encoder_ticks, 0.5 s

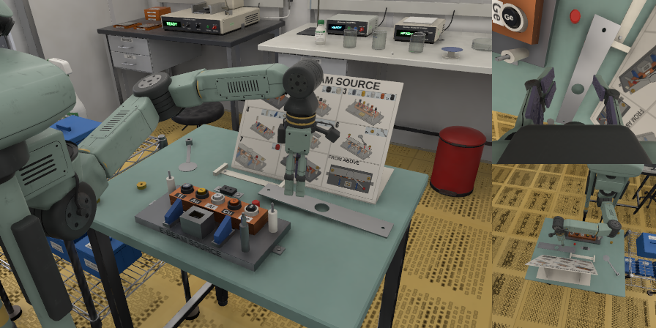R joints -14 103 79 95 75 102 -12, 644 -288 88, -1 4 -100, 95 32 0, 67. Torso joints 618. Base. Camera -97 -651 595, 72 49 -49, 54 -84 -5
1891,3223,2947,3125,2902,3207,1908,67,618,0,0,2048

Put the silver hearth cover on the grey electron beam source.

1993,3206,3025,3006,2947,3158,2151,67,617,0,0,2048
